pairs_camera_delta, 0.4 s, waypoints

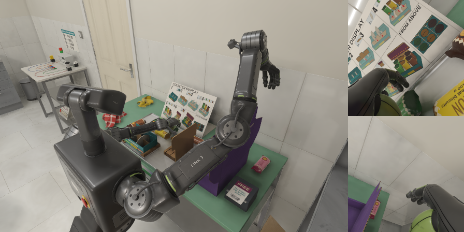R 331 -107 807, 2 84 54, 82 -33 47, 96, tips 15 -12 123, 21 106 124, 4 106 125, -13 107 122, -28 104 102. L 5 95 1481, 7 53 85, -64 68 -37, 66, tips 15 -6 124, 24 -88 125, 6 -88 125, -10 -40 66, -21 -39 59. Base. Camera 1732, -2 -84 -54

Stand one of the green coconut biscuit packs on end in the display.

R: position x=+0 y=+0 z=+0 | L: position x=+0 y=+0 z=+0 rotation rx=-0.1 ry=-0.3 rz=+0.5 grip=-12 thumb thumb_x=+0 thumb_y=-7 thumb_z=+0 index index_x=+0 index_y=+7 index_z=+0 middle middle_x=+0 middle_y=+7 middle_z=+0 ring ring_x=+0 ring_y=+0 ring_z=-1 little little_x=+0 little_y=+0 little_z=+0 | base forward=+0 left=+0 turn_left=+0.0
